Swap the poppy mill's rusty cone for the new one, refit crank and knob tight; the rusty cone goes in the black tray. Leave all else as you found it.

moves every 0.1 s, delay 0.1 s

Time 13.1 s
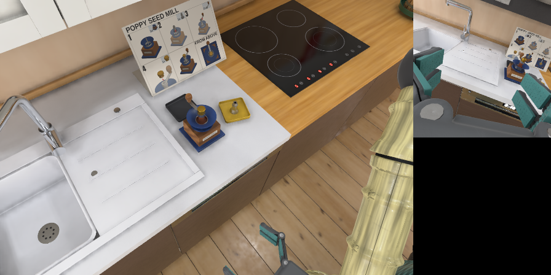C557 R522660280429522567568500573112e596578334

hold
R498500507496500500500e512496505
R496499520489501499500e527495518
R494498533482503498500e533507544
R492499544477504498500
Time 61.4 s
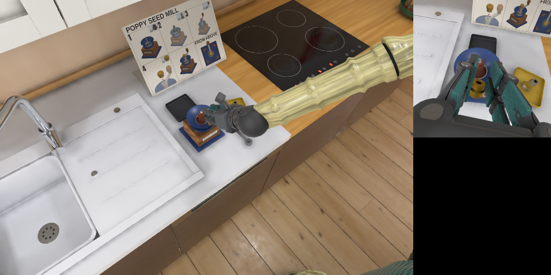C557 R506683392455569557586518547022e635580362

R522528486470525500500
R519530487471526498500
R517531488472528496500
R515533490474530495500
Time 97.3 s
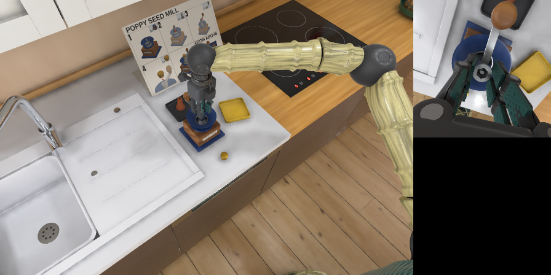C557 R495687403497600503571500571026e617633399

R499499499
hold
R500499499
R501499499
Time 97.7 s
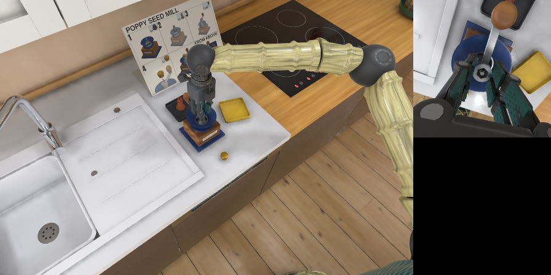C557 R495688403497600503571500571026e617633399

R502499500
R501499501
R499500501
R498500500
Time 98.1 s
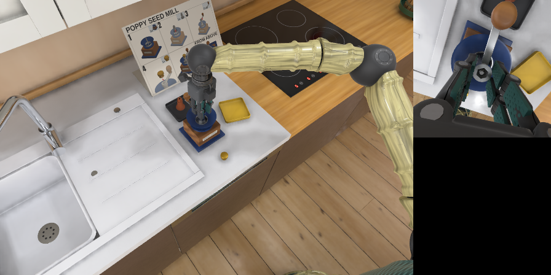C557 R495687403497600503571500571026e617633399

R498500499
R499500498
R500500498
R502499499
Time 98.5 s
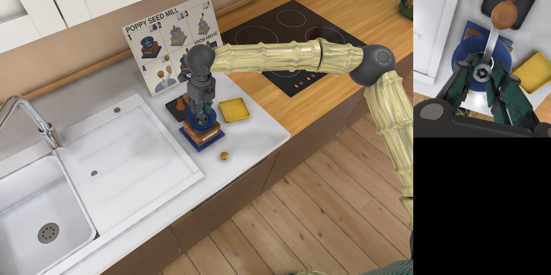C557 R495688403497600503571500571026e617633399

R502499501
R500500501
R499501500
hold
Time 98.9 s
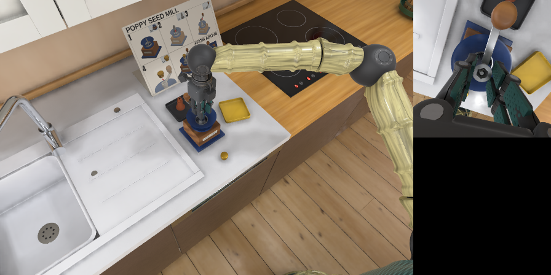C557 R495688403497600503571500571026e617633399

hold
hold
R500502499
R500505499
R500506500
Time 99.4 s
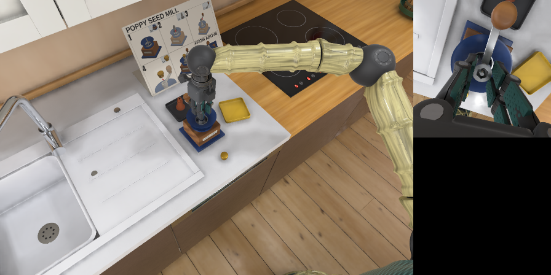C557 R495689403497600503571500571026e617633399

R500505500
hold
hold
R500502500500500500519
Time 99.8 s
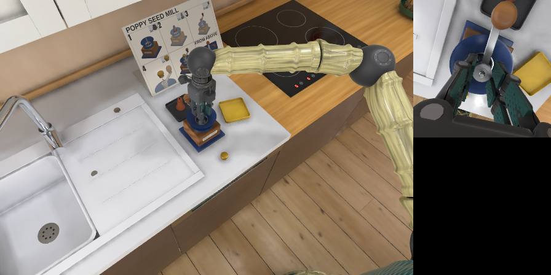C557 R495690403497600503571500571026e617634399

hold
R500501499
R499499499
hold
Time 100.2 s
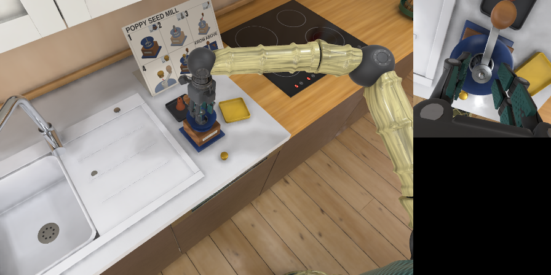C557 R495690403497600503571500571046e617634399

hold
hold
hold
R500492499
R502485498500497500500e502498500
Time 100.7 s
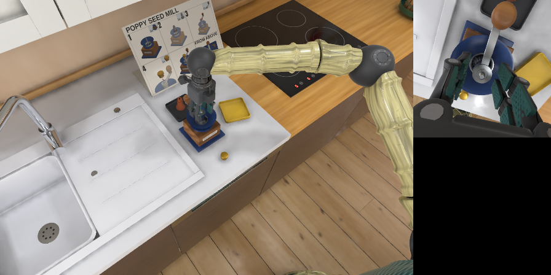C557 R495689403497600503571500571046e617633399

R509481488499483500500e509499502
R517485477499468499500e516499504
R524494469499460499500e521503507
R527505464499456499500e521507509
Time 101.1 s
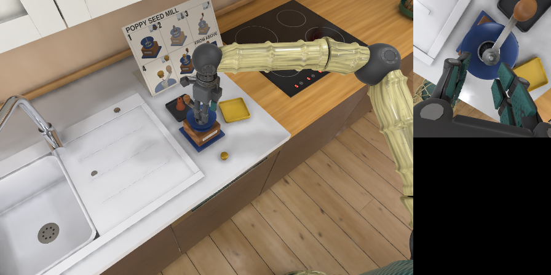C557 R501683395496600502537500593046e624633401

R526516465499455498500e520513510
R525523467499455498500
R522531471499454498500
R518535476499455498500
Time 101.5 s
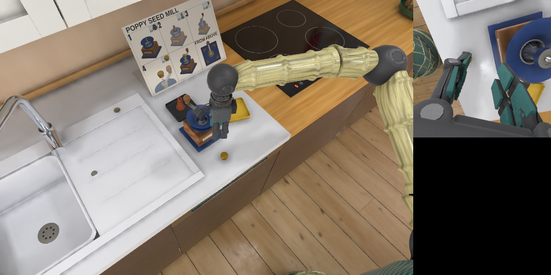C557 R512693381498600500470499595046e631639405

R513539482499457498500
R509539488499460499500
R505533493499468499500e501522507
R502523497500478499500
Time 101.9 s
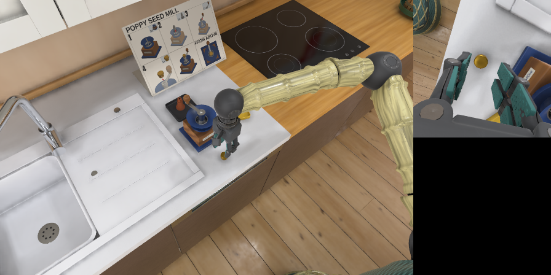C557 R516709375500600500422500563046e632648408

R500511499500489500500
hold
hold
R500500499
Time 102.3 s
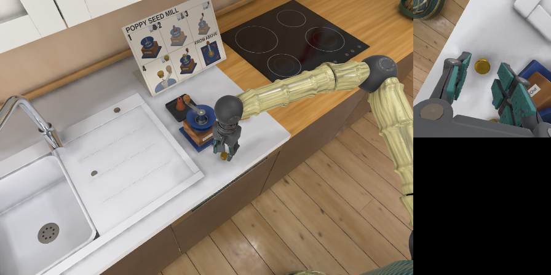C557 R516711375500600500416500555046e632650409

hold
hold
R500507499
R500514499
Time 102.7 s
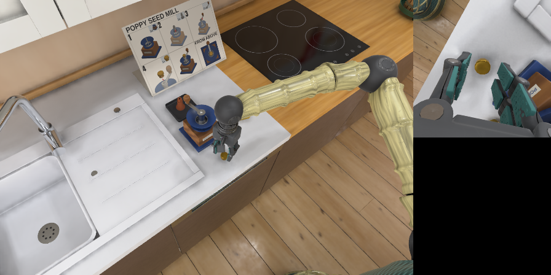C557 R516712375500600500416500555046e632650409

R500515499
R500513500
R500511500
R500509500
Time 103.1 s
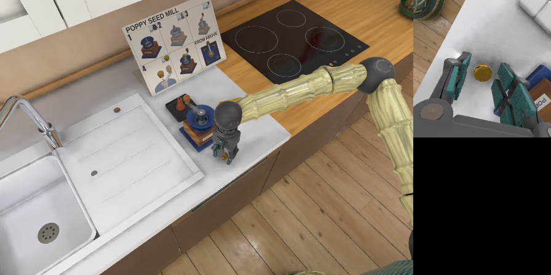C557 R516718375500600500416500555046e632652409

R500505499
hold
hold
R499500500500500500460
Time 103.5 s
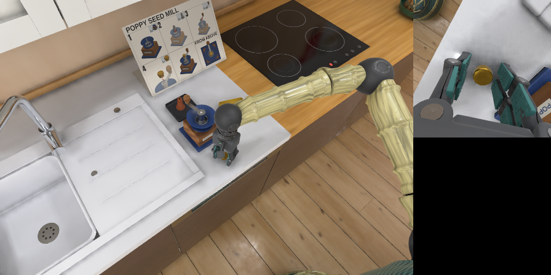C557 R516720375500600500416500555046e632653409

R499500500500500500460
R500500500500500500460
R500499499500500500468
hold
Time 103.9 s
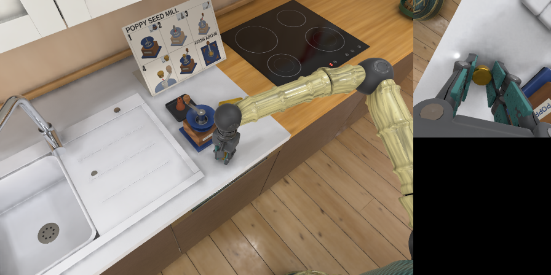C557 R516720375500600500416500555027e632653409

hold
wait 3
R500491500500498500500
R500480500500493500500
R497464503500478500500
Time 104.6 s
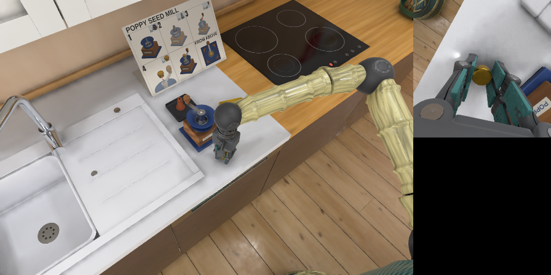C557 R516716375500600500414500551027e632652409

R494454507500463500500e497490497
R489452512500457499500e493491496
R485455518500456499500e489491495
R481459523500457500500
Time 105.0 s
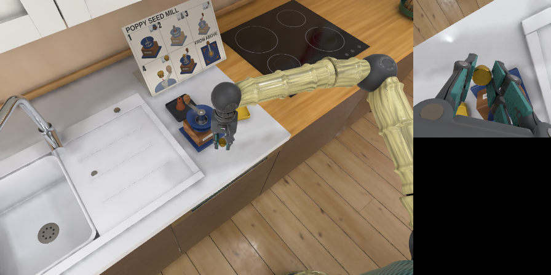C557 R513699379500600500400500501027e631649408

R479463526500458500500
R477470529500458500500
R475476531500459500500
R474483532500461500500
